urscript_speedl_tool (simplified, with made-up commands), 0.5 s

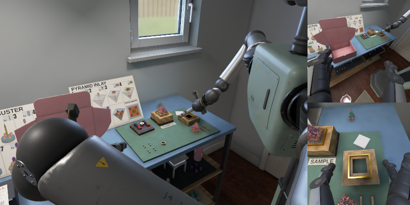R 246 673 1230, -37 75 55, 82 -1 57, 120, tips 0 -70 145, 23 103 129, 0 68 147, -23 103 129. L -146 332 430, -1 49 87, 100 1 1, 126, tips 0 76 145, 23 -74 147, 0 -74 147, -23 -74 147. Base. Camera 750, 1 44 90, 100 -2 0

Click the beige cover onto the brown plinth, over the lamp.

right: speedl(in_tool([-0.021, 0.003, 0.025, -0.01, 0.00, 0.00]), a=5)
right: rq_move(35)
right: set_thumb([0.000, 0.009, 0.000])
right: set_index([0.000, 0.000, 0.000])
right: set_middle([0.000, -0.009, 0.000])
right: set_ring([0.000, 0.000, 0.000])
left: speedl(in_tool([0.000, 0.000, 0.000, 0.00, 0.00, 0.00]), a=5)
left: rq_move(0)
left: set_thumb([0.000, 0.000, 0.000])
left: set_index([0.000, 0.000, 0.000])
left: set_middle([0.000, 0.000, 0.000])
left: set_ring([0.000, 0.000, 0.000])
set_base([0.000, 0.000, 0.000])
